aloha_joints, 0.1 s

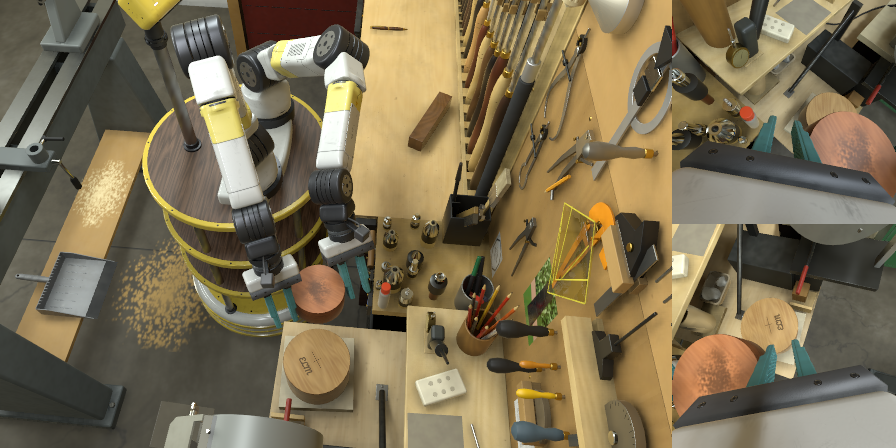R joints 34 -4 -35 125 -2 24 -9, 254 -605 232, 22 -38 -90, -87 -50 0, 28. L joints -39 56 50 76 -67 50 44, 410 -520 234, 28 -47 -83, -86 -50 -1, 28. Camera 407 -1052 1335, -5 54 -84, 100 9 0
[-0.686, 0.980, 0.869, 1.331, -1.165, 0.869, 0.768, 0.25, 0.589, -0.070, -0.606, 2.174, -0.038, 0.427, -0.148, 0.25]

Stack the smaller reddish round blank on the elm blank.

[-0.794, 1.110, 0.865, 1.135, -1.196, 0.904, 0.730, 0.27, 0.633, 0.095, -0.658, 2.067, 0.287, 0.420, -0.464, 0.27]
